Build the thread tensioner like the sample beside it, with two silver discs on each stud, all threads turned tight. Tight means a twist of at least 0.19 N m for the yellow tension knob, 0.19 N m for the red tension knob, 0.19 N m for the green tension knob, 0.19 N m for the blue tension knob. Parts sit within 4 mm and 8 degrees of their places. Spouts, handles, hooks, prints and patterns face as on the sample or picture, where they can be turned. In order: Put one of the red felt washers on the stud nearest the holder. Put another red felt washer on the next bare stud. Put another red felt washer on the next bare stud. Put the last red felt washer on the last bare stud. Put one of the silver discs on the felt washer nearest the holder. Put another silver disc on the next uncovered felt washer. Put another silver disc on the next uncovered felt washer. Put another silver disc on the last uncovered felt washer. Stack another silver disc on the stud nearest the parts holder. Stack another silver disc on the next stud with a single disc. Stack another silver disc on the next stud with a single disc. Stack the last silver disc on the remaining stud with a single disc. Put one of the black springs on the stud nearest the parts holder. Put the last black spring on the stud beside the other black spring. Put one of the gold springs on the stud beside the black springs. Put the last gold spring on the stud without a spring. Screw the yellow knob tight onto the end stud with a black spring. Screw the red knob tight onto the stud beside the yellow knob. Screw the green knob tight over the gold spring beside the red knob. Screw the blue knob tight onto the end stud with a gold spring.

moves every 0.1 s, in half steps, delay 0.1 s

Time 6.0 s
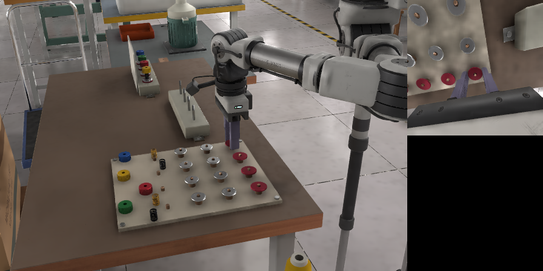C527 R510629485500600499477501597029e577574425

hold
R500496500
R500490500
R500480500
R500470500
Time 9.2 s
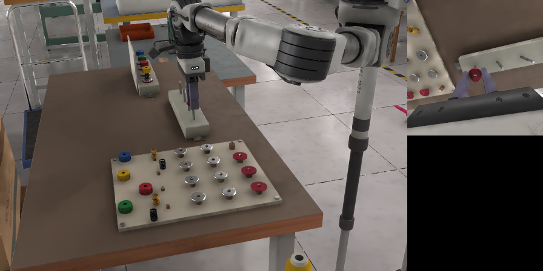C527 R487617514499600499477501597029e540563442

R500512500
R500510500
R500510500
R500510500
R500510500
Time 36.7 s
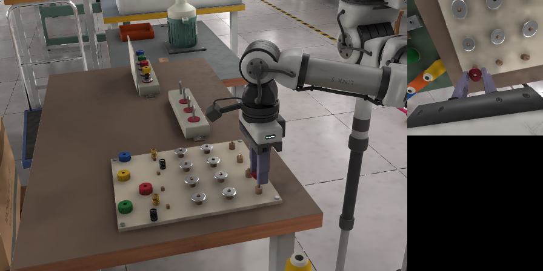C527 R521622439500600499477501597029e609577426

R475454568
R467474594
R462490604
R462498606
R463500608
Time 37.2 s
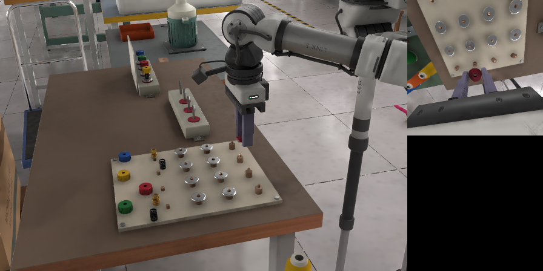C527 R514611457500600499477501597029e597569425

R462498606
R462498606
R462498606
R463500608
R460500607
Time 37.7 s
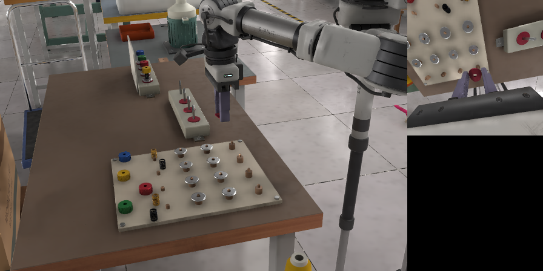C527 R504611486500600499477501597029e572563428

R460498607
R462498606
R462498606500500500500
R462500606
R460500607
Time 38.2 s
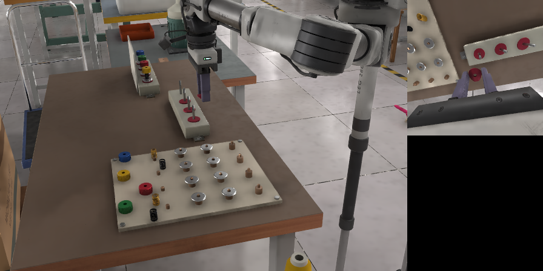C527 R493610514500600499477501597029e544558440

R460498607
R462498606e423484584
R464498602
R467500594
R471502581
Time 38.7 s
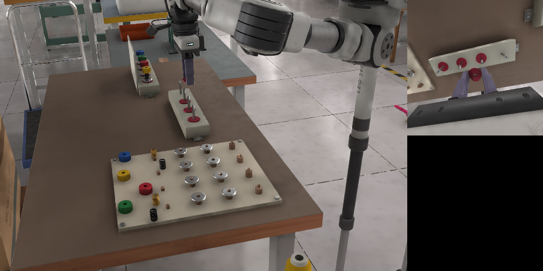C527 R483610542500600499477501597029e522554462

R475506566
R483510549
R488514532
R494512517
R497510506
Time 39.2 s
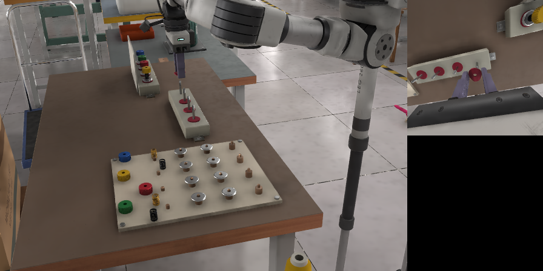C527 R477612558500600499477501597029e513555476

R498506500
hold
hold
hold
R502502500
R502508500
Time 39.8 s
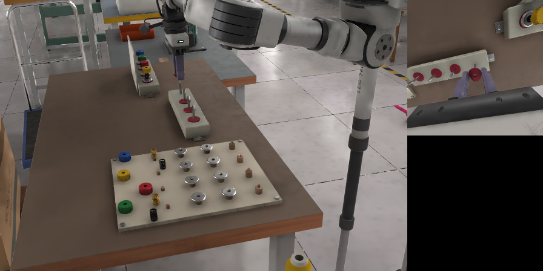C527 R477613559499600499477500597029e512556476

R502510500
R500510500
R500510500
R500512500
R500512500
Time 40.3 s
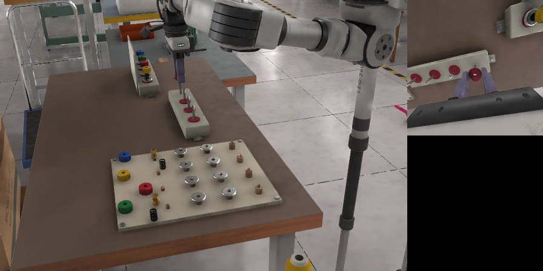C527 R477616559499600499477500597029e512557476

R500510500
R500510500
R500510500
R500512500
R500512500
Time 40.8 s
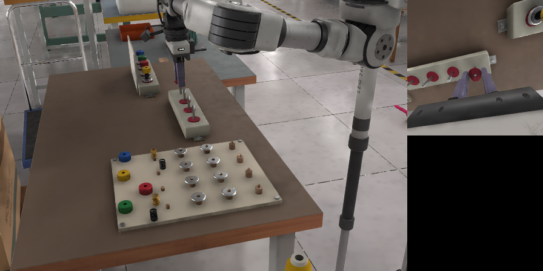C527 R477619559499600499477500597029e512558476

R500510500
R500510502
R500510502
R500510500
R500510500
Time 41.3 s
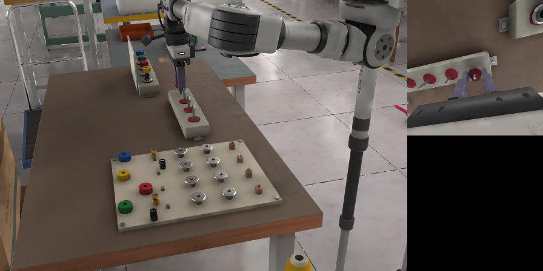C527 R477622559499600499477500597029e511560476

R500510500
R500512500
R500512498
R500512500
R500510500
